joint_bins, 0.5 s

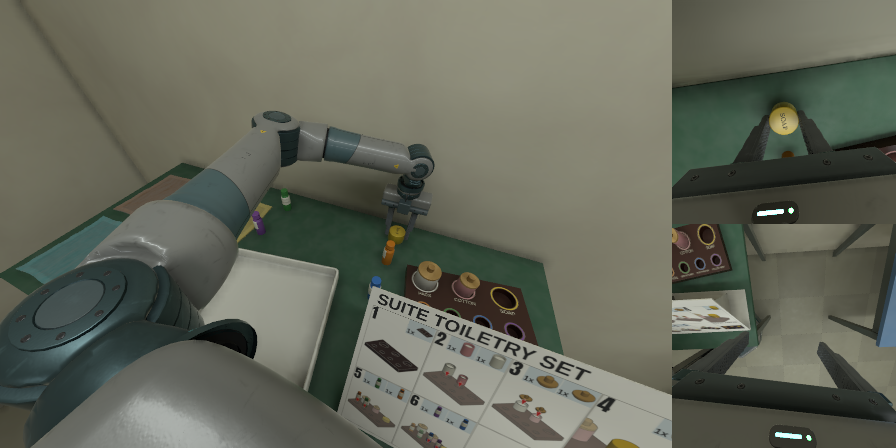R joints 20 129 -9 121 129 -83 18, 341 -496 373, 0 0 -100, 0 -100 0, 128. L joints 86 31 -99 90 -93 79 -109, 654 170 34, 0 0 -100, 21 -98 0, 51. Torso joints 676. Base. Head 34 46. Camera 121 44 602, 57 39 -72, 57 -82 0

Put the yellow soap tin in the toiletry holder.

128 128 128 128 128 128 128 255 135 125 132 130 133 135 132 92 128 128 128 128 128 128
